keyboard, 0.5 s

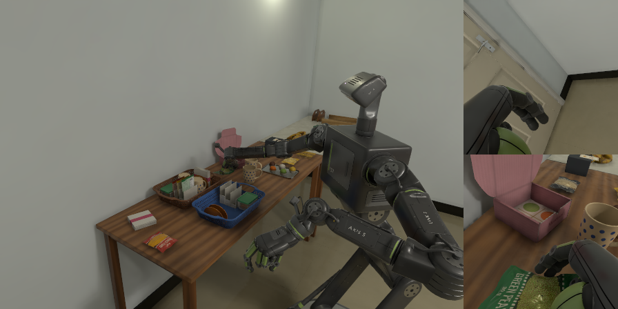R -28 756 1693, -39 88 27, 55 -1 83, 60, tips 15 11 124, 24 85 125, 7 86 125, -10 41 63, -21 39 56. L 96 592 669, -18 98 -4, 97 18 17, 47, tips 15 -16 124, 24 -78 125, 6 -78 125, -10 -40 66, -21 -39 60. Base. Camera 830, 1 36 93, 100 -2 0

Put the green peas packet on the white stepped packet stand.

R> d10 r95 w31 i14 q13 l12 x4 little 0 0 1
